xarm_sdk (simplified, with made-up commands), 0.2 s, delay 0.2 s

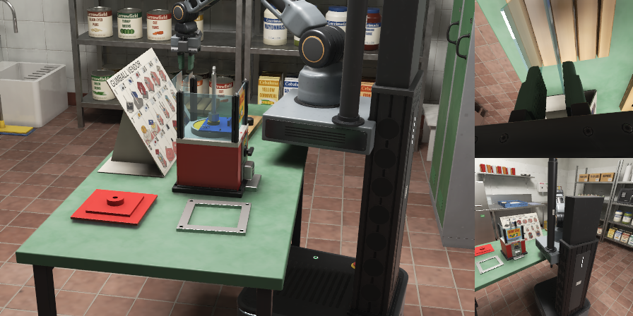R 594 -192 163, 0 0 -100, -99 -17 0, 22. Base. Camera -375 1891 718, 32 -87 -37, -94 -35 2
arm.set_servo_cartesian([593.8, -192.4, 162.7, 179.9, 0.1, -80.1])
arm.set_gripper_position(201)
base.move(0.0, 0.0, 0.0)

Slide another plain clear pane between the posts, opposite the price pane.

arm.set_servo_cartesian([595.2, -193.7, 157.9, 180.1, -0.2, -80.2])
base.move(0.1, 0.0, 0.0)
